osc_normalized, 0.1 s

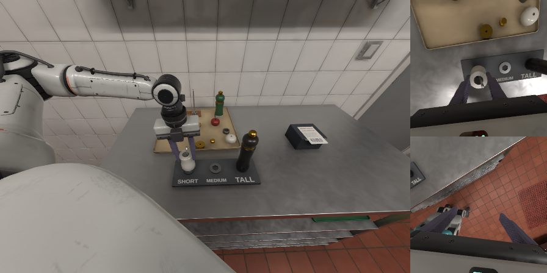R 396 -351 324, 0 0 -100, 0 -100 0, 128. L 358 295 99, 5 -7 -100, 63 -77 8, 46. Base. Head 36 43. Camera 137 49 504, 59 43 -68, 59 -81 0

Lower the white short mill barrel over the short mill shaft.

[0.000, 0.000, 0.000, 0.000, 0.000, 0.000, -1.00, -0.010, -0.007, -0.007, 0.016, 0.006, -0.001, 0.45, 0.000, 0.000, 0.000, 0.000, 0.000]
